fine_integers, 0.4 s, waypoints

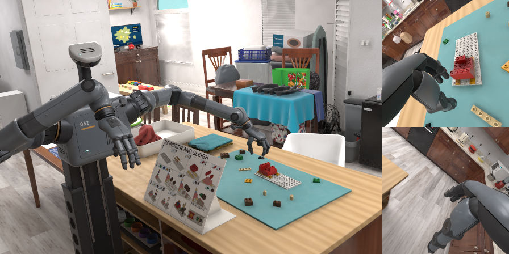R 495 -103 408, 0 0 -100, 100 0 0, 96, tips 17 -13 122, 29 106 123, 6 107 125, -18 107 121. L 267 762 105, 0 0 -100, -91 -41 0, 45, tips 17 -16 124, 26 -77 124, 6 -78 124, -13 -40 66. Base. Camera 1560 -650 862, -76 58 -30, 63 78 -8
49501,-10270,40818,-22211,-22210,13,9600,1683,-1272,12193,2906,10597,12349,560,10700,12461,-1797,10679,12108,26667,76181,10515,26391,-17017,-42,4512,1654,-1586,12354,2630,-7715,12441,560,-7781,12445,-1311,-4016,6629,0,0,0

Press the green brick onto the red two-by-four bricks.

49506,-10233,40853,-22213,-22215,0,9600,1682,-1266,12195,2905,10594,12350,560,10697,12462,-1797,10676,12109,18738,77784,9515,29567,-10619,-135,4522,1667,-1540,12351,2625,-7752,12437,560,-7788,12441,-1317,-4015,6641,-5,0,2
